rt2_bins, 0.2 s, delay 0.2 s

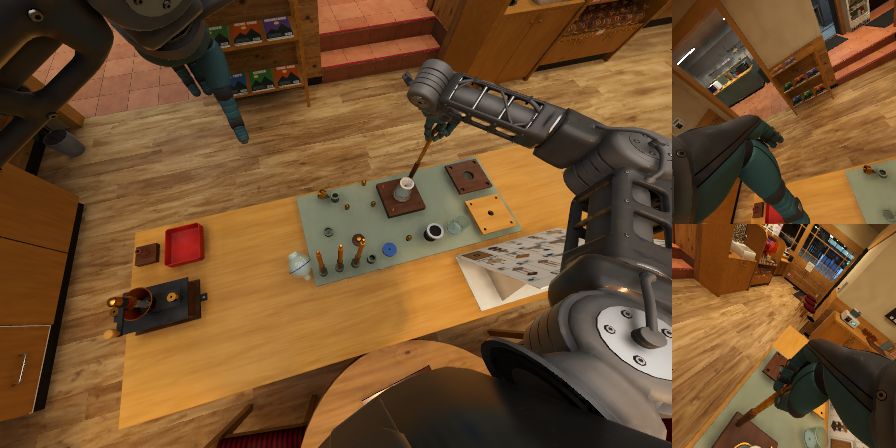R 498 -543 273, 1 0 -100, -18 -98 -1, 3, tips 14 37 124, 24 54 125, 5 55 125, -10 43 56. L 532 -38 564, 0 0 -100, -100 0 0, 96, tips 15 12 123, 21 -106 124, 4 -106 125, -13 -107 122. Head -31 67. Camera 210 -30 796, 33 -20 -92, -52 -86 0

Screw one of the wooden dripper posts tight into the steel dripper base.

0 128 127 128 128 126 106 255 128 128 128 128 128 128 128 128 128 128 128 128 128 128 128 128 128 128 0 128 128 128 128 128 128 128 128 128 128 128 128 128 128
